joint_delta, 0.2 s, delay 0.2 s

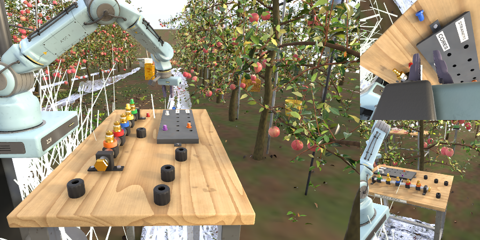R joints 1 51 44 90 -52 54 -28, 585 278 944, 6 16 -99, 93 -38 0, 25. Torso joints 546. Camera 638 -800 1155, 1 95 -30, 100 -1 0

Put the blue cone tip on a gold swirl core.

R460594509401479510372500
